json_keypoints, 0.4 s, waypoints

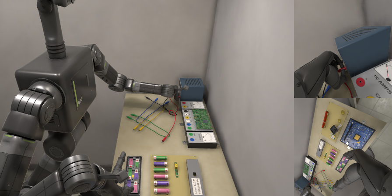R 300 -263 252, 19 94 -29, 23 -33 -91, 96, tips 15 -12 123, 21 106 124, 4 106 125, -13 107 122, -28 104 102. L 437 567 43, 30 33 -89, 13 -94 -31, 0, tips 17 -37 106, 18 -56 109, 7 -45 63, -10 -43 56, -22 -42 51. Base. Camera 441 -748 835, -13 84 -52, 99 16 1
{"right": {"points": [278.0, -375.4, 287.4, 287.1, -243.6, 305.3, 313.7, -282.1, 199.1], "thumb": [14.9, -12.0, 123.1], "index": [21.1, 105.6, 124.2], "middle": [3.9, 106.3, 125.3], "ring": [-12.5, 106.7, 121.6], "little": [-28.2, 104.4, 102.2]}, "left": {"points": [401.3, 527.4, 150.8, 438.3, 558.1, 40.4, 435.8, 576.9, 46.6], "thumb": [16.6, -36.6, 106.2], "index": [18.3, -56.1, 109.2], "middle": [6.7, -45.0, 62.7], "ring": [-10.2, -43.1, 55.9], "little": [-22.1, -42.0, 50.8]}, "base": [0.0, 0.0, 0.000]}

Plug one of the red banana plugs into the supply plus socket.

{"right": {"points": [279.3, -376.7, 286.7, 288.5, -244.9, 304.6, 314.9, -283.4, 198.4]}, "left": {"points": [397.8, 524.8, 152.3, 434.7, 554.4, 41.5, 432.2, 574.0, 47.9], "thumb": [16.1, -34.6, 106.4], "index": [18.3, -57.4, 109.4], "middle": [6.7, -45.0, 64.2], "ring": [-10.7, -42.9, 56.1], "little": [-21.7, -42.0, 50.8]}, "base": [0.4, 0.0, -0.002]}
